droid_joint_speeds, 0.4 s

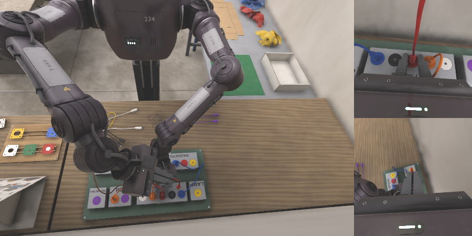R joints 112 13 -112 58 -35 45 -96, 672 66 1216, 13 69 -71, 98 -19 0, 2. L joints 90 13 -126 78 -33 -36 -30, 673 56 924, 74 -1 -68, -1 -100 0, 21. Torso joints 809. Base. Camera 769 37 1722, -49 12 -87, 9 99 9

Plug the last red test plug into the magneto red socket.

[0.00, 0.03, 0.01, 0.05, 0.00, -0.03, 0.01, 1.00, 0.15, 0.15, 0.11, 0.33, -0.21, -0.09, 0.11, 0.81, 0.000, 0.000, 0.000, 0.000]
